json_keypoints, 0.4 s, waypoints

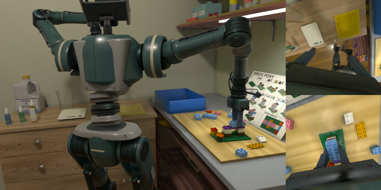R 194 -547 82, -1 0 -100, -90 -43 1, 30. L 380 261 401, 0 0 -100, 0 -100 0, 110. Base. Camera -897 -471 465, 92 32 -23, 32 -95 -4
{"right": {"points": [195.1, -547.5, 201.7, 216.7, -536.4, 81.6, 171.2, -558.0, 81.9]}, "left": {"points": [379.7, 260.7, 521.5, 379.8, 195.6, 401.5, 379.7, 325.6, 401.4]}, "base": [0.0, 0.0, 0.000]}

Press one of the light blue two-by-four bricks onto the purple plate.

{"right": {"points": [195.2, -547.6, 181.0, 202.9, -542.8, 60.9, 184.9, -551.4, 61.0]}, "left": {"points": [380.1, 259.7, 521.8, 380.2, 194.7, 401.8, 380.1, 324.7, 401.8]}, "base": [-0.1, -0.1, 0.000]}
